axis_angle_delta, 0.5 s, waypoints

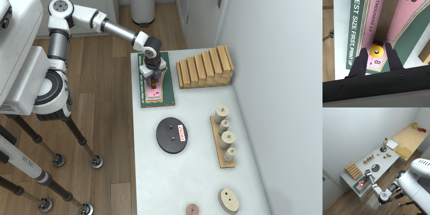R 549 290 58, -1 1 -100, 78 62 0, 37. Base. Camera 639 -430 1010, -4 52 -85, 100 8 1

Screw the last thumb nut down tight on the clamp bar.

position: 0.0 0.0 0.0; rotation: -0.04 -0.02 1.00 3.6; gripper: 0.0
base: 0.0 0.0 0.0
